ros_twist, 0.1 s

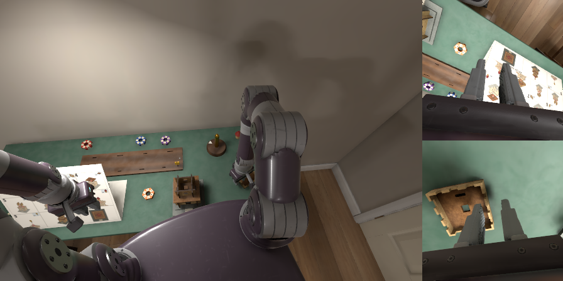R 298 -267 851, -1 0 -100, -25 97 0, 28. L 281 266 1121, 1 1 -100, -10 100 0, 24. Base. Camera 8 -24 1751, 51 -18 -84, -34 -94 0

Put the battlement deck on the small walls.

right_twist: {linear: {x: 0.041, y: -0.029, z: -0.063}, angular: {x: 0.04, y: -0.01, z: 0.09}}
right_gripper: {position: 0.028}
left_twist: {linear: {x: 0.000, y: 0.000, z: 0.000}, angular: {x: 0.00, y: 0.00, z: 0.00}}
left_gripper: {position: 0.024}
cmd_vel: {linear: {x: 0.000, y: 0.000}, angular: {z: 0.00}}
